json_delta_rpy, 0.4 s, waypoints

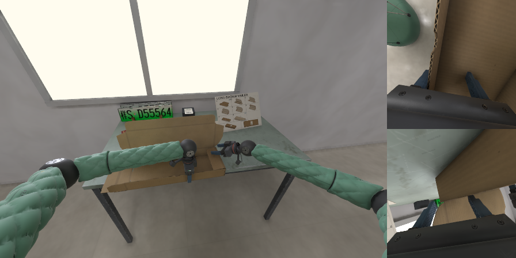R 804 -252 933, 59 66 -47, -73 68 3, 76. L 677 -58 873, 4 1 -100, 100 4 4, 71. Base. Camera 148 -15 1537, 83 -11 -55, -14 -99 0

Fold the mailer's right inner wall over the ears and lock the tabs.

{"right": {"position": {"x": -22.0, "y": 0.6, "z": -4.3}, "rotation": {"roll": -1.9, "pitch": 6.0, "yaw": -16.5}, "grip": 0.58}, "left": {"position": {"x": 0.5, "y": 0.3, "z": -9.3}, "rotation": {"roll": -0.2, "pitch": 2.1, "yaw": 0.0}, "grip": 0.62}}
